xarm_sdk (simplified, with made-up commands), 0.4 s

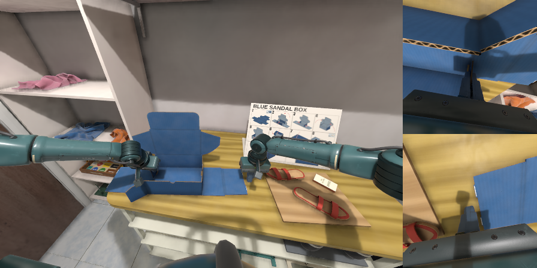R 527 -146 20, 1 0 -100, -13 99 0, 0. L 489 299 48, 41 3 -91, -6 100 0, 2. Base. Head 9 35. Camera 115 13 541, 81 13 -58, 15 -99 0
right.set_servo_cartesian([526.8, -145.5, 19.9, -179.9, 0.7, -172.7])
right.set_gripper_position(0)
left.set_servo_cartesian([489.3, 298.7, 48.3, 180.0, 24.4, -176.3])
left.set_gripper_position(17)
base.move(0.0, 0.0, 0.0)
head.move(8.8, 35.2)

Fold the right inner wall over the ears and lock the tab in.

right.set_servo_cartesian([527.7, -142.8, 11.5, -179.9, 0.6, -172.7])
right.set_gripper_position(4)
left.set_servo_cartesian([488.2, 301.4, 40.4, 179.6, 22.9, -176.5])
left.set_gripper_position(0)
base.move(0.1, -0.2, 0.0)
